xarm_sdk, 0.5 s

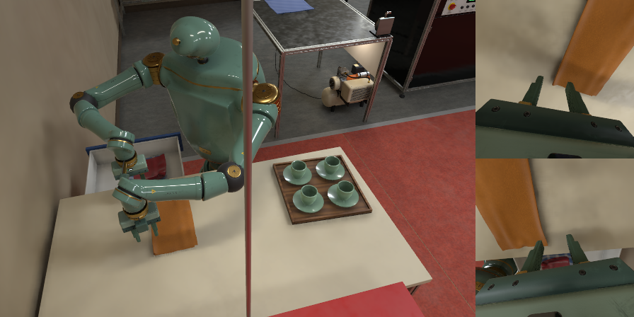R 475 -74 877, 0 0 -100, 78 -63 0, 45. L 613 98 876, -2 0 -100, -79 61 1, 45. Base. Camera 968 669 1774, -61 -38 -69, -51 86 -2
right.set_servo_cartesian([475.5, -74.0, 877.0, -179.8, -0.1, 51.2])
right.set_gripper_position(350)
left.set_servo_cartesian([612.6, 98.1, 876.3, 179.3, -0.6, -127.6])
left.set_gripper_position(348)
base.move(0.0, 0.0, 0.0)

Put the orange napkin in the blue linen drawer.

right.set_servo_cartesian([488.0, -61.3, 887.3, -180.2, -2.4, 67.9])
right.set_gripper_position(420)
left.set_servo_cartesian([567.7, 115.8, 887.8, 179.8, -2.8, -110.8])
left.set_gripper_position(425)
